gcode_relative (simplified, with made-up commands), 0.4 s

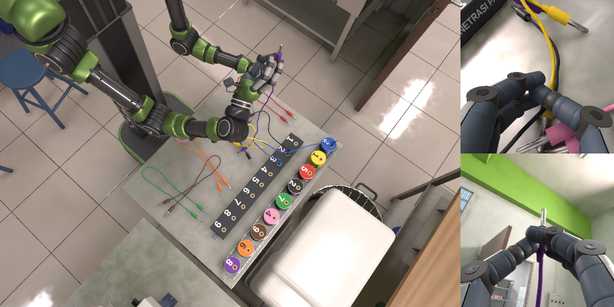R 606 110 640, 23 55 80, 76 -61 21, 0, tips 0 -7 143, 12 -2 143, -12 14 148. L 505 158 24, 59 -56 -58, -80 -50 -33, 0, tips 0 0 142, 12 -1 145, -12 -1 145. Base. Camera 855 -362 1369, -21 26 -94, 76 65 1

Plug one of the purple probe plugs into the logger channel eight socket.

T1 G91 G1 X26.9 Y-6.5 Z64.5 A2.6 B1.7 C-1.7 S0.0
T1 M100 (thumb) 0.0 1.6 -1.1
T1 M100 (index) 0.0 -1.7 -1.2
T1 M100 (middle) 0.0 -1.5 -1.0
